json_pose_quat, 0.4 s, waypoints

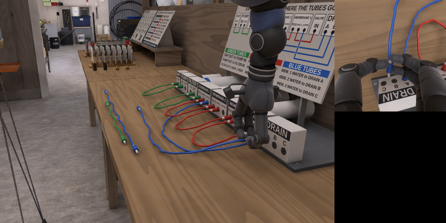R 628 -810 69, 5 15 -99, 44 88 16, 4, tips 0 -15 157, 15 9 161, -15 14 159. Base. Camera 63 -1278 391, 53 79 -32, 83 -56 0
{"arm": {"position": [0.628, -0.810, 0.069], "rotation": [0.009, 0.227, 0.970, 0.081], "gripper": 0.004, "thumb": [0.000, -0.015, 0.157], "index": [0.015, 0.009, 0.161], "middle": [-0.015, 0.014, 0.159]}, "base": [0.000, 0.000, 0.000]}

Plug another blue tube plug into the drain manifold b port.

{"arm": {"position": [0.664, -0.810, 0.036], "rotation": [0.012, 0.115, 0.979, 0.170], "gripper": 0.000, "thumb": [0.000, -0.001, 0.149], "index": [0.015, -0.006, 0.152], "middle": [-0.015, 0.001, 0.153]}}
